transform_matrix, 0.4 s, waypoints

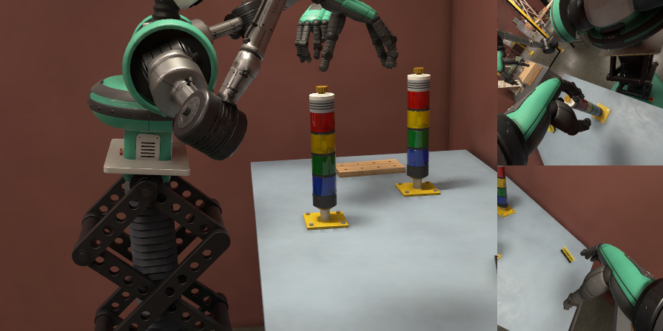R 379 -400 426, 0 0 -100, 100 0 0, 96, tips 15 -12 123, 21 106 124, 4 106 125, -13 107 122, -28 104 102. L 397 41 394, -1 -1 -100, 64 77 -1, 44, tips 15 -17 124, 23 -76 126, 6 -76 125, -10 -40 66, -21 -39 59. Base. Camera 32 -1574 580, 11 96 -27, 99 -13 -6
right matrix: -0.002 1.000 0.000 0.379 1.000 0.002 0.005 -0.400 0.005 0.000 -1.000 0.426; gripper: 0.096; thumb: 0.015 -0.012 0.123; index: 0.021 0.106 0.124; middle: 0.004 0.106 0.125; ring: -0.013 0.107 0.122; little: -0.028 0.104 0.102
left matrix: -0.765 0.644 -0.005 0.397 0.644 0.765 -0.006 0.041 0.000 -0.008 -1.000 0.394; gripper: 0.044; thumb: 0.015 -0.017 0.124; index: 0.023 -0.076 0.126; middle: 0.006 -0.076 0.125; ring: -0.010 -0.040 0.066; little: -0.021 -0.039 0.059
base: 0.000 0.000 0.000

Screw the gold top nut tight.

done
